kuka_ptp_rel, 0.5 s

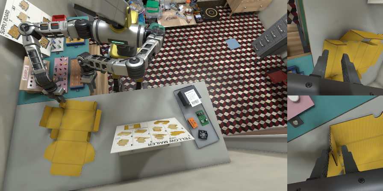R joints 105 77 -119 109 80 -56 31, 456 -367 64, 35 7 -93, -7 100 5, 28. L joints 109 -12 -98 95 82 -86 21, 371 -131 166, 47 3 -88, 88 4 47, 28. Torso joints 405. Base. Camera 626 207 935, -32 -2 -95, -14 99 3

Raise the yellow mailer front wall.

R: PTP_REL {A1 -2.02, A2 0.89, A3 -0.74, A4 0.96, A5 -3.91, A6 4.33, A7 2.01}
